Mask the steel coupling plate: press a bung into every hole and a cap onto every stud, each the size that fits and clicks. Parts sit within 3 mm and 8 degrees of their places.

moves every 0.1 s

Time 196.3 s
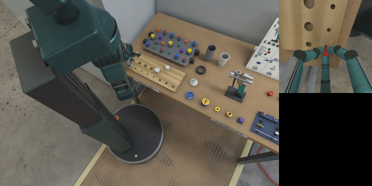C564 R458736419500600500418500442008t500488653i511507653m490506652e460702349

R511466509500502500500t500508496i490494495m507496495
R523471519500502500500m507496496
R535481528500502500500
R542491533i491494495
R543497535500501499500i490494495
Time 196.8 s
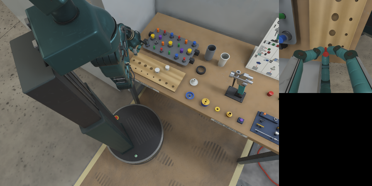C564 R474726433499600500417499445008t500488653i511507653m490506652e460700364

R543499535500501499500t500509496i489493494m509495495
R543500535500502499500i488493493
R544500535501502499500t500510495i488492493m510494494
R543500535501502499500
R539500532501503500500
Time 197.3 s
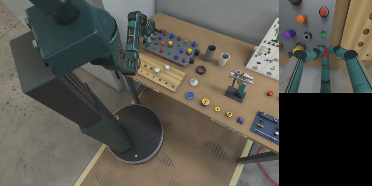C564 R496725451500600499415500448007t500489653i511506653m490506652e467694381

R533500527
R524500520501501499500
R516500513
R507500507
R502500502t500507497i491494496m506496497
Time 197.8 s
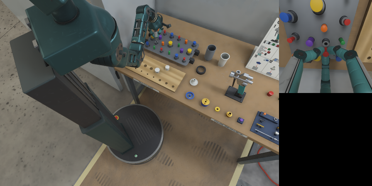C564 R505725459500600500414500449007t500489653i511506653m490506652e473689390

hold
Ri491494495
R500502500t500509495i489493493m509495495
R500511500t500514492i482489488m515491490
R500520499t500518490i479487485m519489487
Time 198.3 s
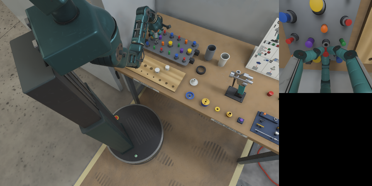C564 R505728459500600500414500449007t500489652i511506653m490506652e473689390

R499521499i479487485
R499517500i479487485
R500516501i479487485
R500519500t500519489i477485483m521488486
R499517500t500521487i474484481m523487484
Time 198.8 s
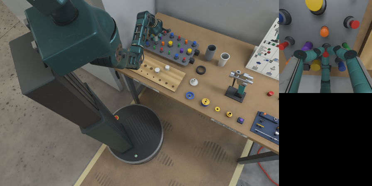C564 R505735459501600501414501449006t500489652i510506651m491505651e472690388

R499513499t500523486i472484479m526485480
R499503500
R499497500
R499495500
Rt500521487i474485481m523486483
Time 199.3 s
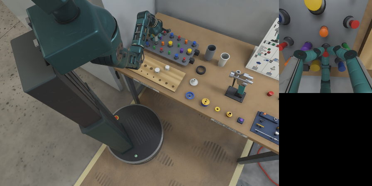C564 R505735459500600500414500449006t500489652i510506652m491505651e472691388

Rt500522487i472484480m525486482
Rt500523486i471483478m526485480
hold
R500497500i471483477
Rt500518490i477487484m521488486
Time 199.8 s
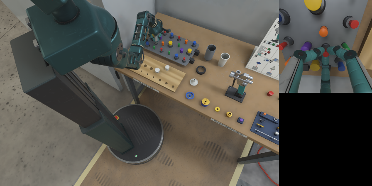C564 R505735459500600500414500449006t500489652i510506652m491505651e472690388

R500498500t500506497i492495496m507496496
R500500500t500499500i501500500m499500500
Rt500499500
Rt500499499i501501499m499501499
Rt500498499i501501499m499501499
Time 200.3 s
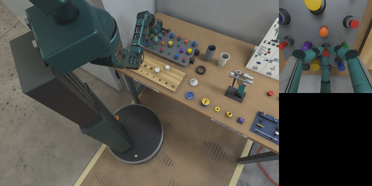C564 R505735459500600500414501449011t500486652i513508653m489507651e472690388

R500499500t500494500i504502500m495503500
R500493499t500489500i510506500m490506501
R500484499500501500500t500485500i513507500m486508501
R500473499t500486500i512507500m487507501
R502463499
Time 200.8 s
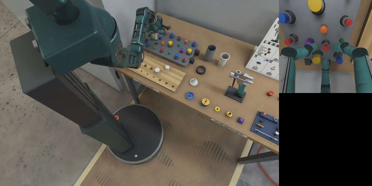C564 R505728459501600501413501450041t500470652i525514652m476514652e473690389

R509457497499501500500
R517456494499502501500t500499500
R530466490500502501500
R541480486500502500500
R548491484
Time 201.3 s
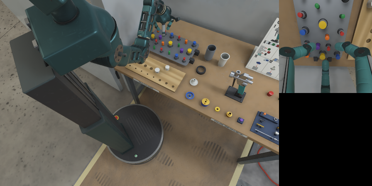C564 R520709455500600501412500453050t500467652i529517653m472516653e480685394

R550497484
R550500483500501500500
R549500483500502500500
R544500484500503500500
R538499487500502499500
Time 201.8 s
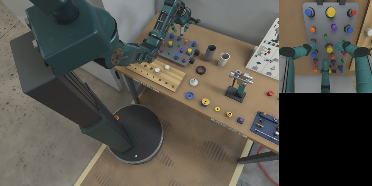C564 R545709447499600500410499456050t500467652i529517653m472516653e493681392

R528500490
R519500494
R509500497
hold
hold
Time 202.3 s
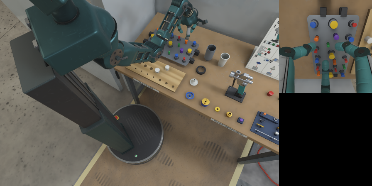C564 R552709445500600500410500456050t500467652i529517653m472516653e498680391

hold
R500500500
hold
hold
hold
